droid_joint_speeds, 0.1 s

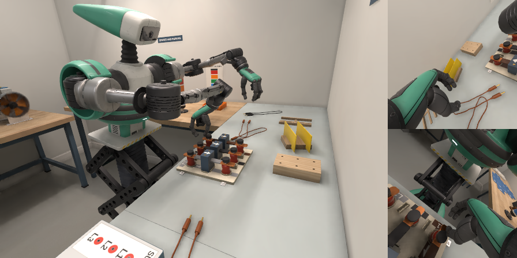R joints 96 -2 -93 84 119 -92 -98, 306 119 867, 6 -1 -100, -99 -9 -6, 25, tips 15 32 122, 23 72 125, 7 72 126, -10 40 66, -22 39 59. L joints 115 93 -91 122 91 -65 10, 460 334 992, 0 0 -100, -94 34 0, 33, tips 15 -23 124, 24 -71 126, 6 -71 125, -10 -40 66, -21 -39 60. Torso joints 200. Base. Camera 701 -630 1216, -47 81 -36, 88 48 -6

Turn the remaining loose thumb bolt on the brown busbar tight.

[-0.01, -0.02, 0.03, -0.20, -0.02, -0.11, -0.15, 0.66, -0.002, -0.016, 0.003, 0.000, 0.000, 0.000, 0.000, 0.000, 0.000, 0.000, 0.000, 0.000, 0.000, 0.000, 0.000, 0.00, 0.00, 0.00, 0.00, 0.00, 0.00, 0.00, 0.65, 0.000, 0.000, 0.000, 0.000, 0.000, 0.000, 0.000, 0.000, 0.000, 0.000, 0.000, 0.000, 0.000, 0.000, 0.000, 0.000, 0.000, 0.000, 0.00]
